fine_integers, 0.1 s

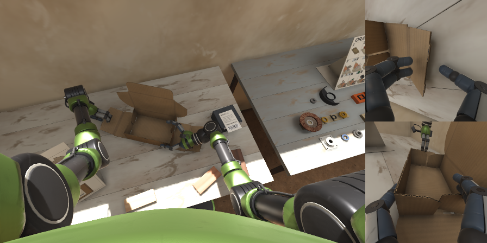R 432 91 63, 33 92 -24, 92 -26 29, 108, tips 0 -60 146, 12 61 147, -12 70 145. L 522 431 25, -10 -46 -88, 18 86 -47, 47, tips 0 33 130, 12 -32 131, -12 -32 131. Base. Camera 93 3 902, 44 1 -90, 2 -100 0
43191,9094,6332,-15255,-14599,-14847,10812,0,-5998,14594,1152,6068,14728,-1151,6980,14458,52220,43138,2476,-3013,-29839,7472,4734,0,3266,12978,1151,-3163,13088,-1152,-3193,13062,0,0,0

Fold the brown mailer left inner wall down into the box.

43075,9076,5414,-15433,-14223,-14456,9312,0,-5840,14587,1152,6016,14751,-1152,6124,14703,52786,42123,1822,-3008,-29827,7473,4732,0,3270,12972,1152,-3189,13097,-1151,-3199,13053,5,-2,1
